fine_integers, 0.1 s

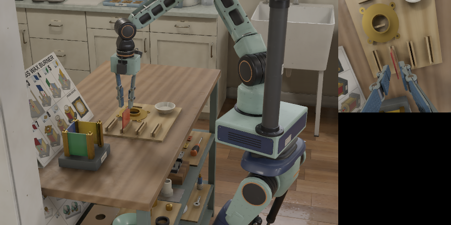R 486 149 122, 4 1 -100, -95 -32 -4, 24. Base. Camera -626 1504 882, 51 -75 -42, -83 -56 -1
48580,14914,12228,-25225,18167,-356,2401,0,0,0

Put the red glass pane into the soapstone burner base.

48673,14953,10828,-25137,18286,-343,2400,-6,-22,0
